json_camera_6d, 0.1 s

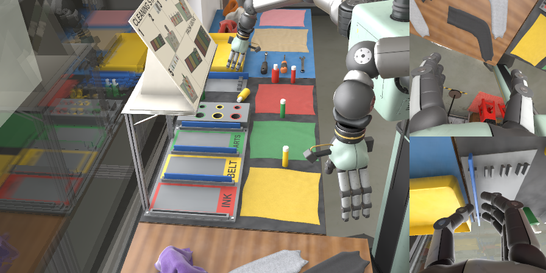R 135 -337 2205, -25 76 60, -16 57 -80, 13, tips 0 -16 145, 23 14 147, 0 15 147, -23 15 146. L 305 118 1043, 7 81 58, -17 -56 81, 126, tips 0 76 145, 23 -74 147, 0 -74 147, -23 -74 147. Base. Camera 1097, -7 -81 -58
{"right": {"position": [0.135, -0.337, 2.205], "rotation": [0.956, 0.293, 0.019, -0.161, 0.575, -0.802], "gripper": 0.013, "thumb": [0.000, -0.016, 0.145], "index": [0.023, 0.014, 0.147], "middle": [0.000, 0.015, 0.147], "ring": [-0.023, 0.015, 0.146]}, "left": {"position": [0.305, 0.118, 1.043], "rotation": [-0.984, 0.151, -0.096, -0.166, -0.564, 0.809], "gripper": 0.126, "thumb": [0.000, 0.076, 0.145], "index": [0.023, -0.074, 0.147], "middle": [0.000, -0.074, 0.147], "ring": [-0.023, -0.074, 0.147]}, "base": [0.000, 0.000, 0.000]}

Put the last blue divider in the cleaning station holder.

{"right": {"position": [0.134, -0.335, 2.210], "rotation": [0.955, 0.296, 0.020, -0.163, 0.579, -0.799], "gripper": 0.014, "thumb": [0.000, -0.016, 0.145], "index": [0.023, 0.014, 0.146], "middle": [0.000, 0.015, 0.147], "ring": [-0.023, 0.014, 0.146]}, "left": {"position": [0.306, 0.118, 1.042], "rotation": [-0.984, 0.151, -0.096, -0.166, -0.565, 0.808], "gripper": 0.126, "thumb": [0.000, 0.076, 0.145], "index": [0.023, -0.074, 0.147], "middle": [0.000, -0.074, 0.147], "ring": [-0.023, -0.074, 0.147]}, "base": [0.000, 0.000, 0.001]}
